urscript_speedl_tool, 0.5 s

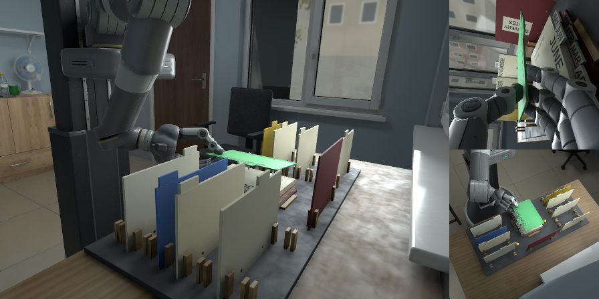R -18 226 761, 98 18 2, -17 98 -13, 0, tips 0 -11 175, 30 9 178, 0 9 177, -30 9 178. Base. Camera 342, 1 27 96, 100 -4 0

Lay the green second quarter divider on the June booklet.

speedl(in_tool([-0.003, 0.023, 0.003, -0.09, 0.01, -0.13]), a=5)
rq_move(255)
set_thumb([0.000, 0.000, 0.004])
set_index([0.000, -0.002, -0.003])
set_middle([0.000, 0.000, 0.002])
set_ring([0.000, -0.003, -0.001])
set_base([0.000, 0.000, 0.000])
